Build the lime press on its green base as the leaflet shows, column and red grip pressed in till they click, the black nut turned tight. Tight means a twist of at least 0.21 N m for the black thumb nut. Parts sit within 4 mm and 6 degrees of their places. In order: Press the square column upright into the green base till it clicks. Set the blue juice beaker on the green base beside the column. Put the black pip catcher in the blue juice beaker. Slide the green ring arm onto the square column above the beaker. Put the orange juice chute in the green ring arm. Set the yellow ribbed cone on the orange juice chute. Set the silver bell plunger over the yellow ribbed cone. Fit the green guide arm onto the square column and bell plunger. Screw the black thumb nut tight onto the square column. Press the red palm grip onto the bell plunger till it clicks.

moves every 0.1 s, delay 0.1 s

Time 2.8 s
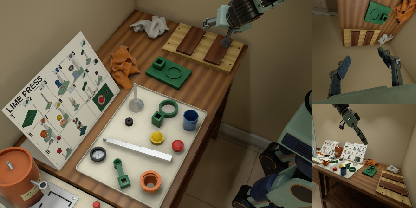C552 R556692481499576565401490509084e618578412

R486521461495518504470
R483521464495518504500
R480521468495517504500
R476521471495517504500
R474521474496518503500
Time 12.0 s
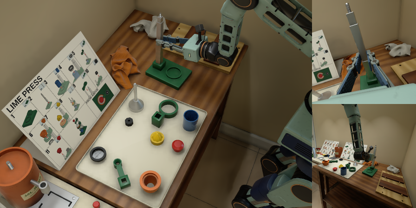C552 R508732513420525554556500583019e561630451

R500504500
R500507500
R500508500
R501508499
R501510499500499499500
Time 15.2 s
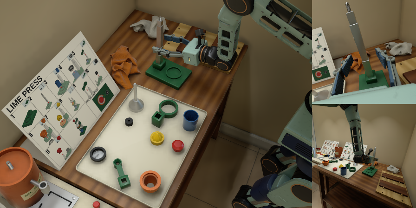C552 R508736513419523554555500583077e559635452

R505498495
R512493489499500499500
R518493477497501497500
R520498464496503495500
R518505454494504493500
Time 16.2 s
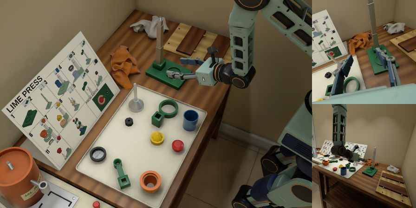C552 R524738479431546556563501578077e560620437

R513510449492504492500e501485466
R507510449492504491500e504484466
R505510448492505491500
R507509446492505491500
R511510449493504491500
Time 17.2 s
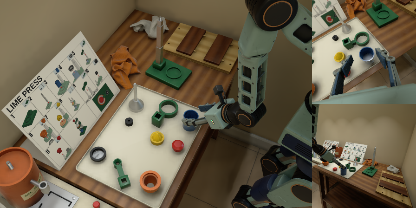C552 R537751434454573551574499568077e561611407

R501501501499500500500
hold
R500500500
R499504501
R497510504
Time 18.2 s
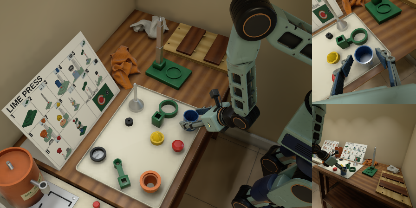C552 R535760438454573550574500568077e554622410

R499504502
hold
hold
R500500499500500500475
hold
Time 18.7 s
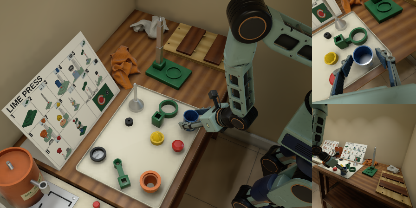C552 R535762439454573550574500568077e552624411

hold
hold
hold
hold
R500498501
R500489502
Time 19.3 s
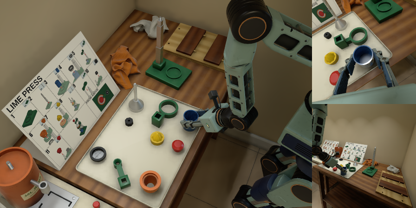C552 R535762439454573550574500568056e552624411

R499478506500501500500
R496472519500504500500
R493473534500507500500
R491481545500508500500
R490489549500509500500
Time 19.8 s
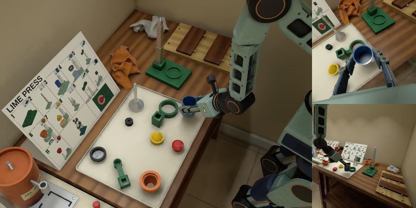C552 R532750450458573553578500562056e560612415

R489495551501509500500
R490498551501509500500
R490499551500509500500
R490499552500510501500
R490500550500509500500
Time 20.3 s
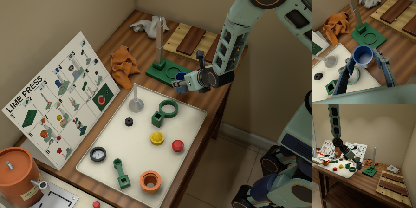C552 R527748477468574560588500548056e564610425

R490500550501509500500
R490501548501509500500
R491505542500508500500
R494511527500505501500
R498515511
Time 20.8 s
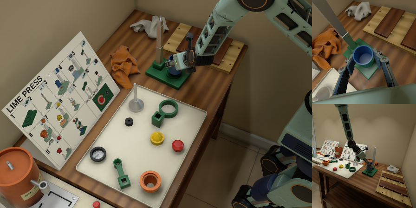C552 R522750503478573564594499533056e560617432

R500511502
hold
R500500499
hold
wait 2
R500501500
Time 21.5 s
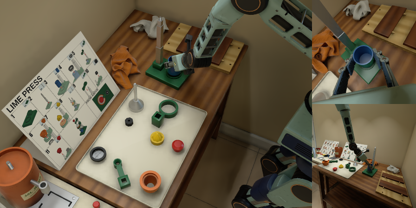C552 R522754504478573565595500532056e559621435

R500502500
R499503500
R500503499
R500504499e500503504
R500504500
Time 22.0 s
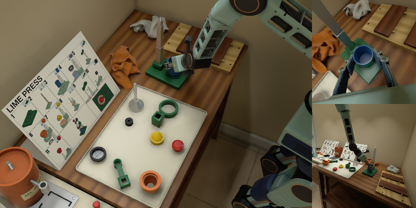C552 R521756504478573565595500532056e558622435

R500505500
R500505500
R500503500
R500501501
hold
hold
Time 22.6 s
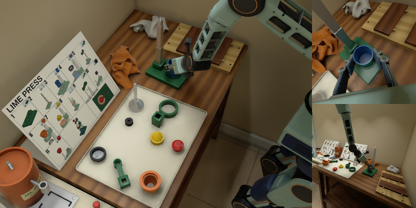C552 R521758504478573565595500532056e557624436

R500501500500500500523
hold
hold
hold
hold
hold
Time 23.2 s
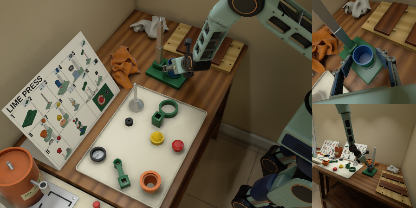C552 R521758504478573565595500532079e557624436

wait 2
R501494497
R503485490
R501478479500498500500
R495476468500494500500
R486481460500489500500
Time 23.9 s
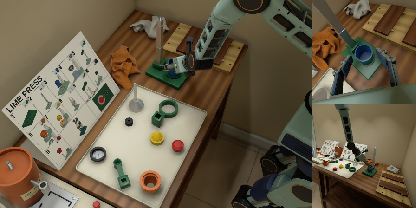C552 R522752500477573564594500534079e560619433

R476492457501486501500
R469500456501484501500
R468503456501483500500
R468502456500482501500
R468501456500482501500
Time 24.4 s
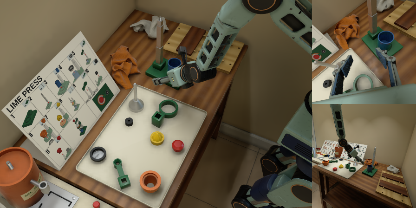C552 R509748477461572557582500557079e561614424

R469501457501483501500
R468502455501482501500
R469502457500483501500
R469501457500483501500
R469501457500482501500
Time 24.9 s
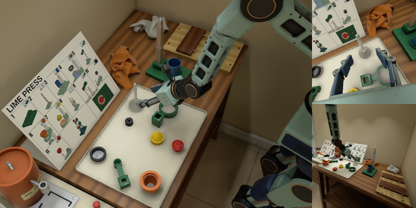C552 R492749453443571542559500581079e559615419

R469502456500482501500
R468501456500483501500
R469501456500483501500
R470501457500482501500
R470501457500482502500
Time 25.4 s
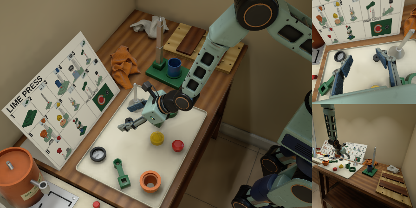C552 R474750429432570521530500595079e555619416

R470502458500483502500
R470504460500484501500
R475508469500488501500
R483514484500493500500
R491513495
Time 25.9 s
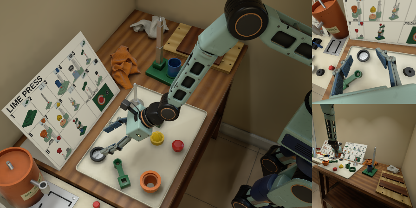C552 R458752407427569501501500600079e551627416

R496507499
hold
hold
hold
R497507500
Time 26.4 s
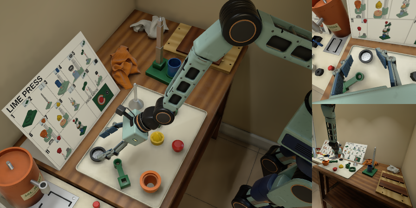C552 R456756406427569499499500600079e549631416

R493514500500500501500
R491518500
R491519500e493520503
R492516500e494518503
R494513501
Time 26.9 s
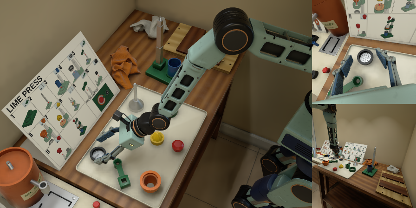C552 R452764406427568499498500600079e546638417

R497507501
hold
hold
R500500500500500500475
hold
hold
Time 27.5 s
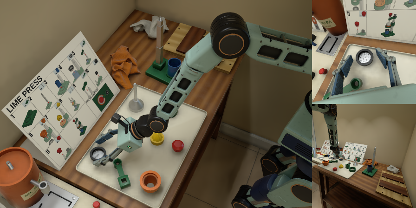C552 R451767406427568499499500600079e545642417

hold
hold
hold
R500498500
R501488501
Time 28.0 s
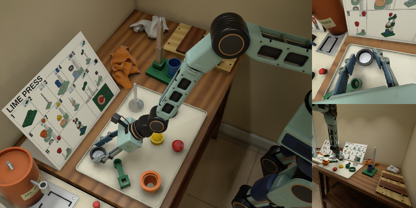C552 R451767406427568499498500600058e545643417

R505478505
R517477516500501500500
R529482527500502500500
R535487533500502500500
R537490535500503500500
